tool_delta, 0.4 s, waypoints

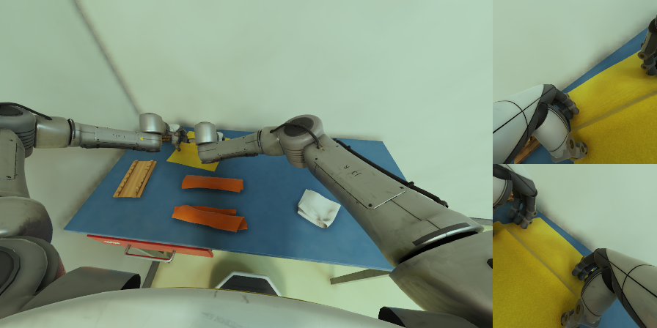R -149 588 568, 0 100 0, 10 0 99, 71, tips 12 8 134, 25 95 135, 6 94 135, -11 93 132. L -333 589 622, 0 100 1, -10 1 -99, 54, tips 13 -16 134, 25 -86 135, 7 -85 135, -12 -86 132. Base. Head 6 50. Camera 736, 0 77 64, 100 0 0

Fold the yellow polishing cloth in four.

R500505502500500500511t499495500i500503500m501510500r500506500 L500500501499500500517t499509500i500492500m500491501r500495500 B501500500 E500500
